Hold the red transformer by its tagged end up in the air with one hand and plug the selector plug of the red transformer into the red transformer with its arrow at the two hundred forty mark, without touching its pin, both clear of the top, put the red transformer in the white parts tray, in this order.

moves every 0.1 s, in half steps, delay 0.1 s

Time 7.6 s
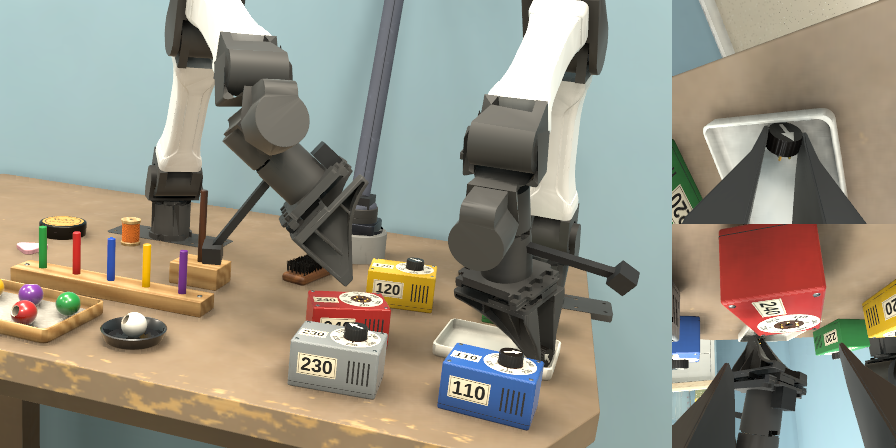C514 R504568467577562511486500599075 L564585458521596520431529433023

hold
hold
L499500498
L497494499498498501500
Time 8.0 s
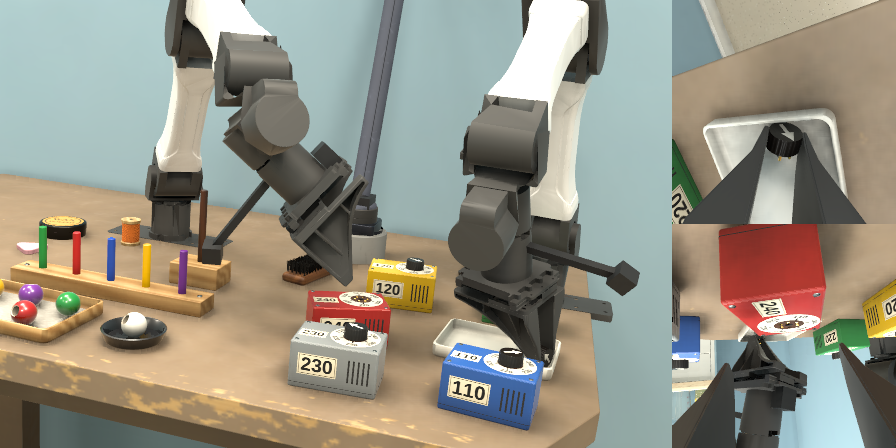C514 R504568467577562511486500599075 L564585458521596520431529433023

L496486500498494501500
L495484503497486502500
L492488507493480504500
L490494510491472505500
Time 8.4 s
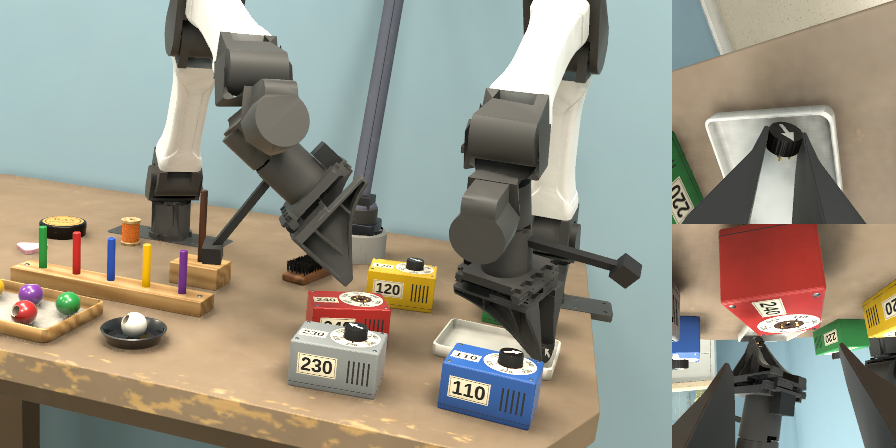C514 R504568467577562511486500599075 L563583458519596519435527429023

L488498511489466504500
L488500511489462504500
L490500510489462504500
L490500510490462506500
